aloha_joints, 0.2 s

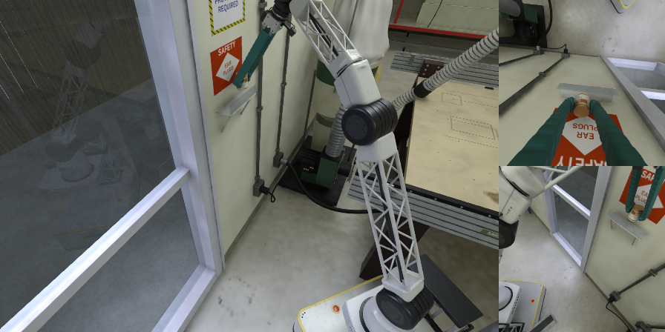R joints 77 28 30 13 95 -23, 377 -922 1369, 33 -38 -87, 75 66 0, 53. Torso joints 196. Camera 757 170 1868, -26 -70 -67, -94 35 0
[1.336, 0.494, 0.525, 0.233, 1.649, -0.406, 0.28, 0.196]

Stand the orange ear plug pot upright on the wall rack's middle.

[1.317, 0.519, 0.465, 0.224, 1.680, -0.382, 0.23, 0.196]
